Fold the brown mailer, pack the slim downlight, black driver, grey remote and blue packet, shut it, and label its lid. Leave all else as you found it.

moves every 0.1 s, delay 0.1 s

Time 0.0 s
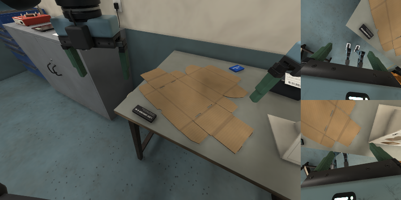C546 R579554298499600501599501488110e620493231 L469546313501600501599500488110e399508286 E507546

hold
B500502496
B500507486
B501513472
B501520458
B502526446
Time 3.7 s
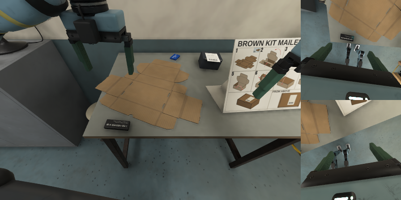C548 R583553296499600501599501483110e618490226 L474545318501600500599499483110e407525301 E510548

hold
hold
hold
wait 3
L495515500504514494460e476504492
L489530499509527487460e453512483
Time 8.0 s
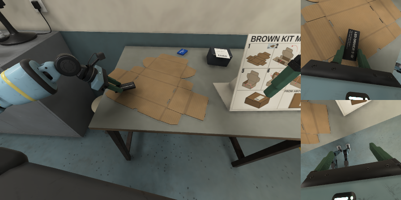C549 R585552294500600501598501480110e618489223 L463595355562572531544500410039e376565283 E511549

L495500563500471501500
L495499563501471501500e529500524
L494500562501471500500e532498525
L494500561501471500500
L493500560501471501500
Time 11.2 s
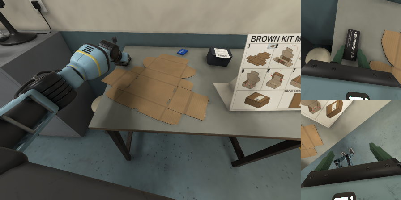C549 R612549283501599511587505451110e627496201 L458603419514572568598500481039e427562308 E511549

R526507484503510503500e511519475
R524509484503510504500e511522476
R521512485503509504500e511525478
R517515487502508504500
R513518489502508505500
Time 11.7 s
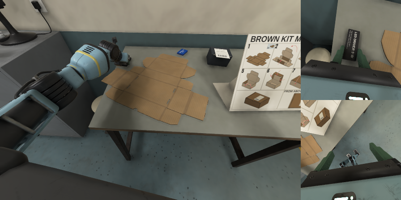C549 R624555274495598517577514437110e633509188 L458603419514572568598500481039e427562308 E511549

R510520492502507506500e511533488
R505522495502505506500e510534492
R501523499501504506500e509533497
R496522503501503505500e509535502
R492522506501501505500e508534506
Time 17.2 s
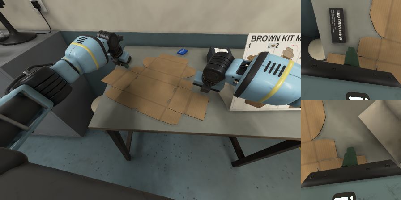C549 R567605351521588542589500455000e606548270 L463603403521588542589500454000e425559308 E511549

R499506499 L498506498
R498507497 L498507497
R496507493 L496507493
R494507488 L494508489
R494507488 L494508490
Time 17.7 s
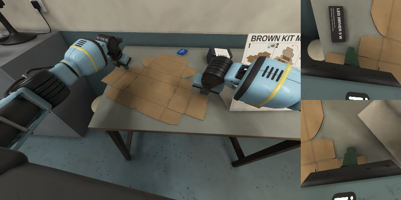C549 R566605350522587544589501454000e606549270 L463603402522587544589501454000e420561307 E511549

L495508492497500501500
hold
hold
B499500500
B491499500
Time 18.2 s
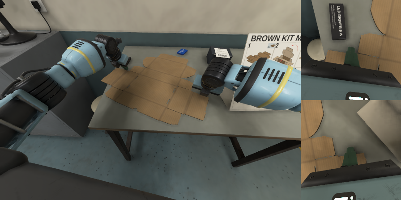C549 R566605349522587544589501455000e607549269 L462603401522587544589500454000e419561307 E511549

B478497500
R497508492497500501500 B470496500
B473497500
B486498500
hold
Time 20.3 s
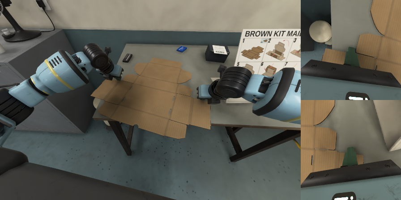C549 R563605340504587549600499494000e617549261 L454603373513587548597500474000e391567294 E511549

L492507469499494500500
L492507469499494500500
L491508468498493500500
L491508468499493500500
L491508468498494501500
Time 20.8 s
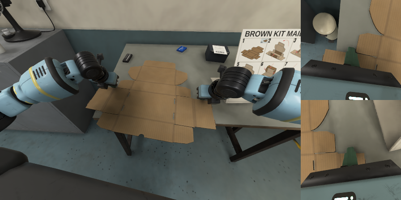C549 R563605340504587549600499494000e617549261 L450603358508586550599499486000e382568287 E511549

L491509468497494501500
L492509469497494500500e488498489
L494509479
hold
hold
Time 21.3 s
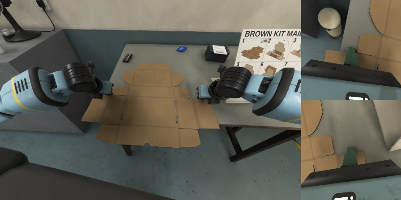C549 R563605340504587549600499494000e617549261 L447603347505585552600498494000e377567283 E511549

hold
R497482497502500500540e503489498 L499501495488491492500
R493464494505500500540e504481497 L498492495480483484500
R480466486507500500540 L499483497478480479500
R467484477506500499540 L501479501480480479500
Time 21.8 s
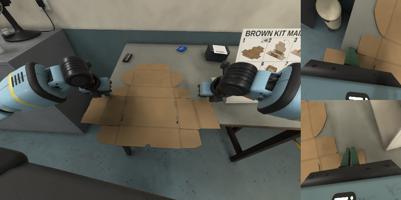C549 R561595338504584554600500494019e618544260 L447601345511592537598483511000e377566283 E511549

R460496473506500499540 L502482508480480479500
R458500473506500500540 L502487514480480479500
R458501473506500500540e479503518 L502493517480480479500
R458501472507500500540e475503520 L503499519480481479500
R459500472507500500500e471504521 L503502520481480479500
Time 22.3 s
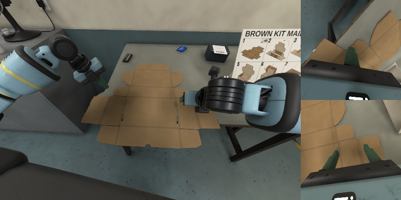C549 R539593323504577563600499494091e609546268 L448594351540591511573461555000e382568287 E511549

R459501472506500500500e467507522 L504502521481480479500
R459501473506500500500e460506523 L504501522481480479500
R458502472506500500500 L504501522481480479500
R458505473506499499500 L503500522481480479500
R459510475506499499500 L503499523481480479500
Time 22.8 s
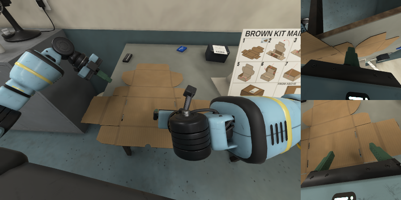C549 R516594308505569572600500494109e587550280 L450594362572570501531467589000e389573290 E511549

R459515477506500500500e445508514 L503500524481480479500
R462518479506500500500e444494512 L502501524481481480500
R477517487504500500500e463489507 L501501524485484484500
R493515496e485495502 L501502524490488488500
R501514500e497501500 L501501524495493494500
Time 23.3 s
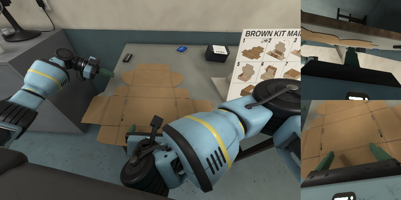C549 R499602298505562578600499494109e565550285 L451594375590542509492495600000e397576294 E511549

R501514500e500505500 L500504521
R500514500 L500502513
R500513500
R500508500 L499500501500500500500
R500504500
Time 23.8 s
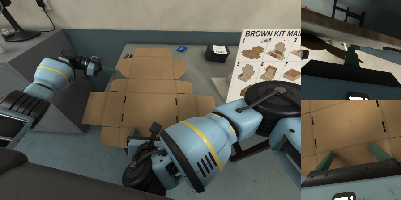C549 R499609299505562578600499494109e564553285 L451595382591540512488498599000e404572299 E511549

hold
hold
L503500500
L518501498500503496500
L534501497501505492500
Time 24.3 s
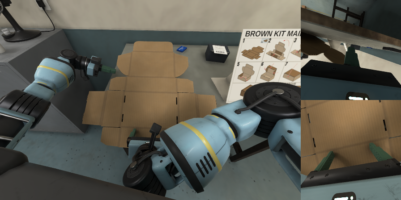C549 R499609299505562578600499494109e565553285 L452595383591539511489498599000e406573300 E511549

L543502497501506490500
R500500500 L542502496501506490500
L542502496500504494500
R499497501 L539502498500501498500
R499483504 L524502499
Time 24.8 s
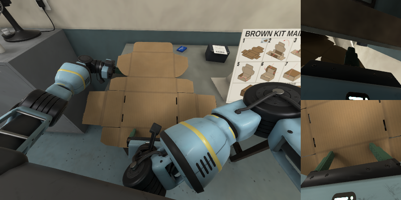C549 R499609298505562578600499494109e564553285 L474596381597525503498498600000e419576302 E511549

R498469510e504479501 L508501499
R496474523e507479501 L500500500
R495487536500499500500e509485500
R495495544e507492499 Le498497501
R494495545e502495499
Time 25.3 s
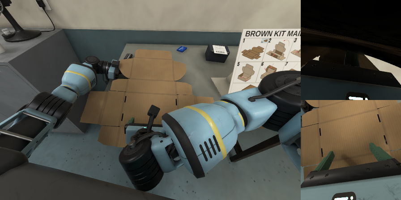C549 R498599310504563578600499495109e568544285 L478597380597525503497498600000e419576302 E511549

R493496544e500496500
R494499541e498498500
R497506526
R499514509
R500520500
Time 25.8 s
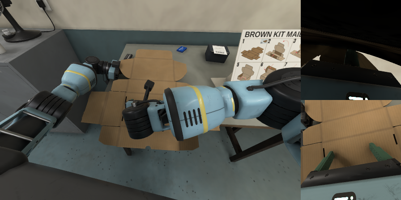C549 R495600329504562578600499495109e567546285 L478597381597525503497498600000e419576302 E511549

R500519499
R500513499
R500508499
hold
hold
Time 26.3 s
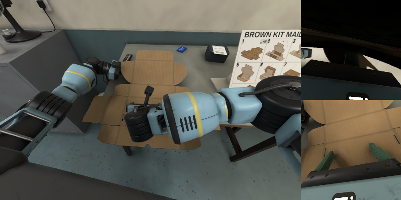C549 R495604330504561579600499495109e567549285 L478598381597525503497498600000e419576302 E511549

L502489491500502500500
L505478481500503501500
L505474473500503502500
R501508499 L502475468500502502500
L502480461499503502500
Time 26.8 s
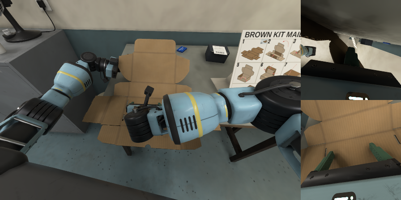C549 R495604330504561579600499495109e567549285 L478587371596527501500497600000e407581296 E511549

L502487457499503502500
L502494456499503502500
L502502457500503502500e470508478
L502509459500503502500
L501515463499503501500
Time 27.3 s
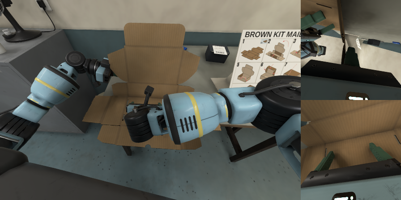C549 R495604330504561579600499495109e567549285 L477583349595530497504497600000e390585284 E511549

L497513470
L497515475499498500500
L498515480500494500500
L498518483500494500500
L495512498499496500500
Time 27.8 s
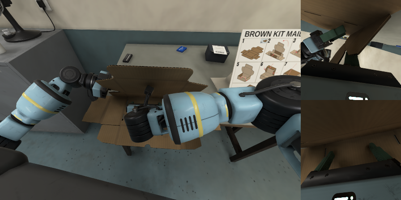C549 R495604330504561579600499495109e567549285 L476589336596529502499497600000e381589273 E511549

L489499523499498501500
L481496543497496505500
L476503548492492511500
L471519540487487517500
L467532528484484519500
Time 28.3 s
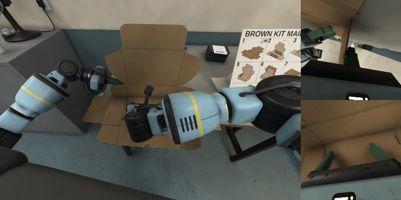C549 R495604330504561579600499495109e567548285 L466591353590543509487508599000e383582280 E511549

L473532516486487516500
L486517507493493508500
hold
hold
hold
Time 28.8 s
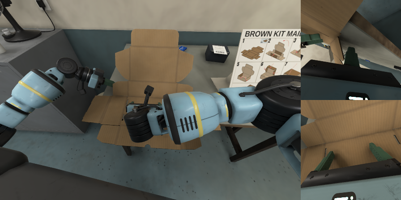C549 R495604330504561579600499495109e567549285 L459599357582556513473517595000e381579281 E511549

L503492489496501500524
L506485479491502498540
L511485480489503496540
L517491486490503493540
L525495492491503491534
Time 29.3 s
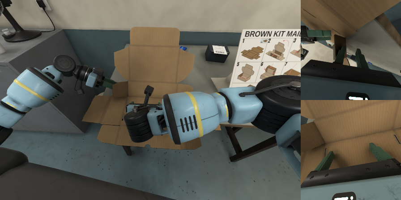C549 R495604330504561579600499495109e567549285 L463594349585553503478531592046e381579281 E511549

L530497495492503490513
L533499498495503492500
L532502500499503496467
L521504504
L510504505500500500460
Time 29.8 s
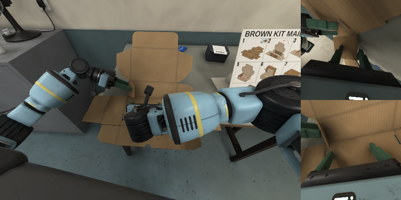C549 R495604330504561579600499495109e567549285 L478593348590543495486540591031e391584285 E511549

L504503502500500500469
L502501498e497497500
Re499499500
L502502500500499501524
L502502501
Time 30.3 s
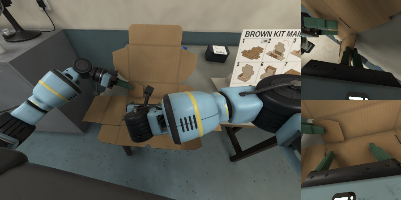C549 R495604330504561579600500495109e567548285 L479594348590542493488540591015e391583286 E511549

hold
hold
R500507499 L497500501
R500501499 L486496502
R501494499497500500461 L474491503
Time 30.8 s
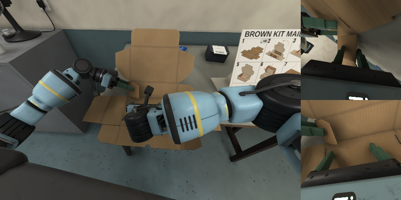C549 R495604329504562579600499495109e566548285 L477593348590543494486540591035e389583285 E511549

R504491500495501500500 L467487503
R506493500492501501500 L468487499502501500465
R507495500490502501500 L476492487511507502500
R508496500489502501500 L485497474522513504500
R508496499490502501500 L489500467528516505500
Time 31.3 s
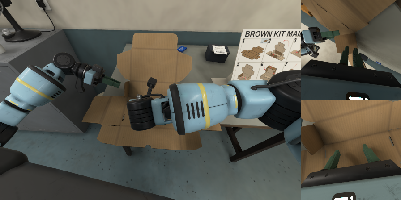C549 R498600329505573569600500493070e571545284 L463588343588547494494524597000e380579279 E511549

R508495499490502501500e508493499 L491500466529517506500
R508495500490502501500 L497501466528518506500
R508495500490502501500 L505503468528518505500
R507495500490502502500 L514505472528517505500
R508495500489502502500 L521506475528517505500
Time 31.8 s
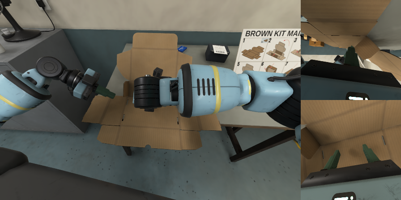C549 R502597329505584554599501489070e575542284 L464589326581559496525472592000e372576271 E511549

R508496500489502501500 L525507478528517506500
R507496500490502501500 L526507480528517505500
R507495499490502501500 L526507481528517505500
R508494499490503501500 L527507481528517505500
R508495500490502501500 L527506481528517506500
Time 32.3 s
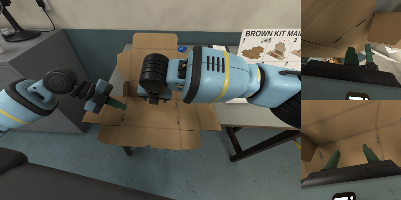C549 R506594328505593536599501485070e577542283 L477593315574567505555436554000e375580272 E511549

R507495500490502501500 L527506481528517505500
R508495499490502501500 L527506481528517505500e513508509
R507494499490502501500 L527506481528517505500
R508494499490502501500e499494500 L527505481528516505500
R506494499490502501500e498495500 L526505482526515505500
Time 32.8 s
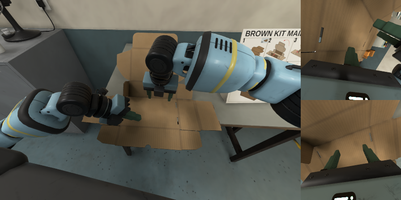C549 R510592328503598518598500481070e577541283 L492597305571568519570429496000e383586277 E511549

R504496500 L516503489517510503500
hold
R500500500500500500500 L500500500
hold
B499500501
B492500511
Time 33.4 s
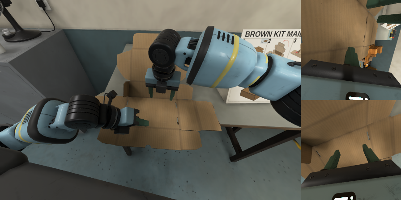C549 R511591328503599513598500480070e577541283 L496597302571567523571432480000e386588278 E511549

B480501528
B467501545
B461501553
B464501549
B474501536
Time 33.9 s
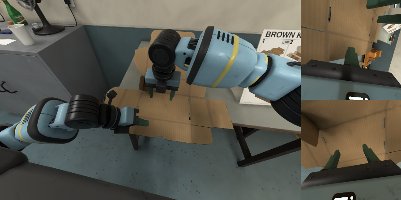C549 R511591328503599513598500480070e575541284 L497597302571567523571432480000e385588276 E511549

B488500517
hold
hold
hold
hold
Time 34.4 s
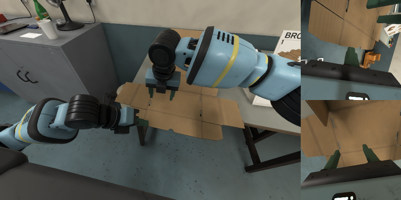C549 R511591328503599513598500480070e577540283 L496597302571567523571432480000e386588278 E511549

hold
hold
hold
R516507508499501500500 L509514491
R532514516497502501500 L519529483499500500500
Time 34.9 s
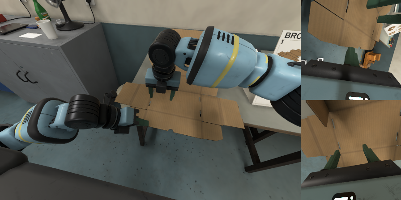C549 R512591328503599513598500480070e578541283 L497598302571567523571432480000e387590278 E511549

R540518519496503501500 L527534489499500501500
R539517519496502501500 L530533501499500501500
R538517519496502501500 L531532508
R535517518497502501500 L529529510
R522516511 L519518506
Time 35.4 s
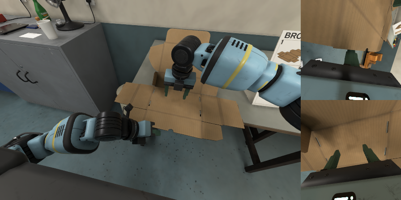C549 R533600338501600506597500476070e586547280 L512616300570568522571433481000e402602277 E511549

R508515504500501500500e502505499
R500513500e500503500 L499500500500500500500
R499512499 L498496500
R500509499 L499478499e502491512
L500459499
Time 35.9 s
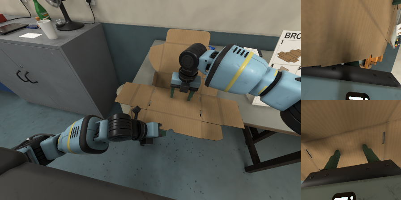C549 R536606341501600506597500475070e587549280 L515617301570568521571433481000e404602279 E511549

L501451505
L503452512
L502458522503498501500
L500467531506495503500
L499477535507494503500
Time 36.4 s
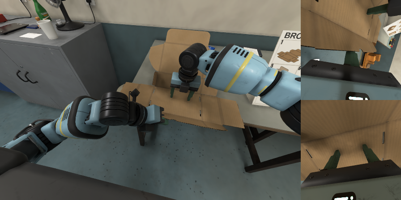C549 R536606341501600506597500475070e587549280 L515594306569568525573434481000e410592290 E511549

L499485537507494502500
R500509499 L500494536506495502500e503489508
L502502533505497502500
L504508528
L503508521
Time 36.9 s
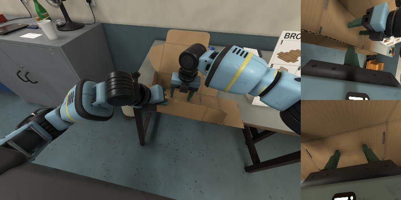C549 R536606341501600506597500475070e587549281 L516590323563568536577439480000e413588295 E511549

L500502501
L495496480499499499500
L488497470492496498500
L482501472483492497500
L475505477474489496500e482505490
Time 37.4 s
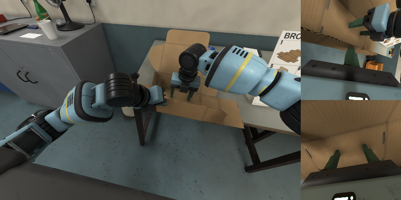C549 R536606341501600506597500475070e587549280 L513590317563569534576436488000e411590292 E511549

L470508481468487494500
L468509484465485494500
L468509486465485494500
L468508494465485493500
L469508503465485493500
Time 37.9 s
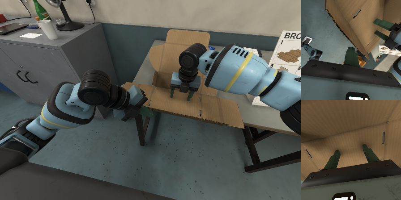C549 R536606341501600506597500475070e587549280 L497593308566574507565438544000e397594282 E511549

L471508511465485494500
L473508515466486494500
L473508516466486493500
L475507515468486494500
L484504510480491496500
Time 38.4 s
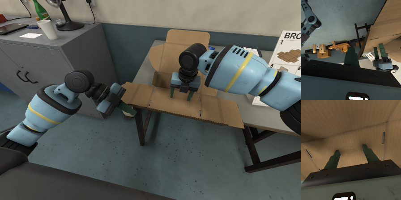C549 R536606341501600506597500475070e587549280 L481597314577561482540475588000e388595274 E511549

hold
hold
L501501501
L502500503501501500524
L507494511504503499500
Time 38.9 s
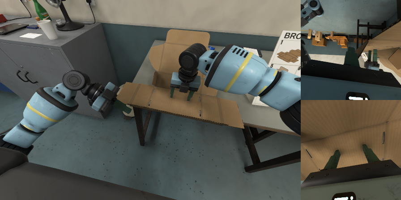C549 R536606341501600506597500475070e587549280 L479598316580557479535485592000e388595274 E511549

L514488519508506497540
L519489517509507495539
L523493509507506492539
L527496502505504489500
L530498497504503488503
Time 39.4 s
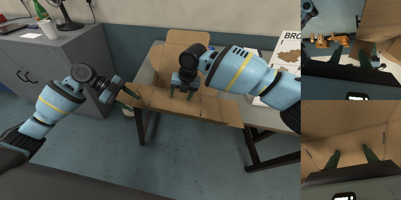C549 R536606341501600506597500475070e587549280 L487593322583552478541470586063e398597280 E511549

L532500493502502492500
L530501490500501497462
L520503491500500499500
L508504493500500500460
L502503497500500500469
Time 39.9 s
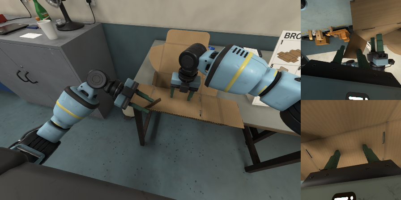C549 R536606341501600506597500475070e587549280 L500593318587544477540464584024e404602279 E511549

L501500502
hold
R498509500 L499501501
R491509502 L491501502
R483509504 L483501504
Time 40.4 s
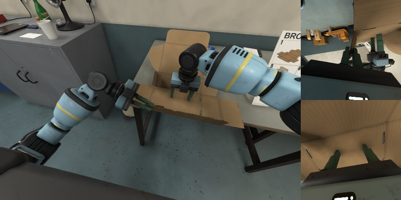C549 R536606341501600505597500475070e586549281 L500593318588543479538463585011e403602279 E511549

R477509505 L477501505
R476509506 L475501505
R476509505 L476501505
R478509505 L478501505
R485509504 L485501503
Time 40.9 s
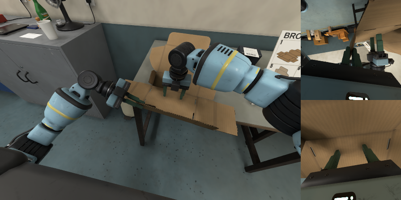C549 R526606343501600505597500474070e575550284 L490593321588543480537463585007e397600276 E511549

hold
hold
hold
R497504501
R497498501
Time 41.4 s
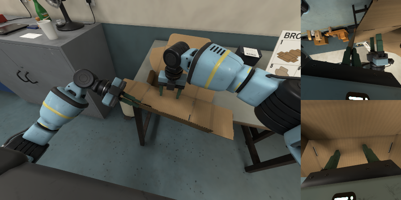C549 R523606344501600505597500475070e574550284 L488593321588543480538463585006e396600276 E511549

R498493501
R499489500
R500492499
R500497500
hold
